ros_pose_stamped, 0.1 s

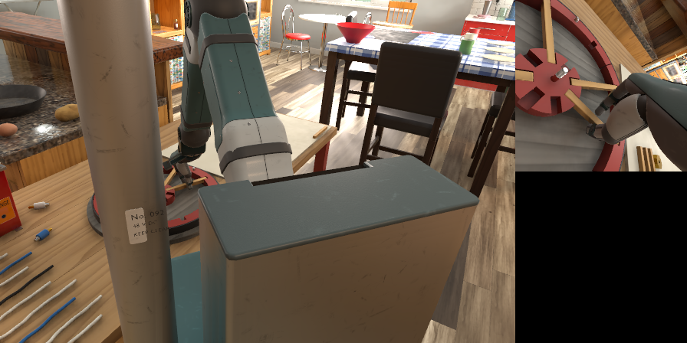R 620 6 40, 3 -17 -98, 97 23 -1, 10, tips 15 29 124, 15 64 126, 6 44 69. Base. Camera -325 177 617, 80 -34 -49, -36 -93 5
pose: {position: {x: 0.6198, y: 0.0063, z: 0.0397}, orientation: {x: 0.617, y: 0.782, z: -0.058, w: 0.067}}
gripper: {position: 0.0098}
thumb: {thumb_x: 0.0151, thumb_y: 0.0292, thumb_z: 0.1245}
index: {index_x: 0.0154, index_y: 0.0645, index_z: 0.1259}
middle: {middle_x: 0.0061, middle_y: 0.0436, middle_z: 0.0688}
base: {forward: 0.0000, left: 0.0000, turn_left: 0.000}

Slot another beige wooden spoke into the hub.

pose: {position: {x: 0.6203, y: 0.0035, z: 0.0640}, orientation: {x: 0.622, y: 0.778, z: -0.056, w: 0.067}}
gripper: {position: 0.0107}
thumb: {thumb_x: 0.0153, thumb_y: 0.0289, thumb_z: 0.1245}
index: {index_x: 0.0153, index_y: 0.0655, index_z: 0.1258}
middle: {middle_x: 0.0062, middle_y: 0.0426, middle_z: 0.0727}
base: {forward: -0.0003, left: 0.0000, turn_left: 0.000}
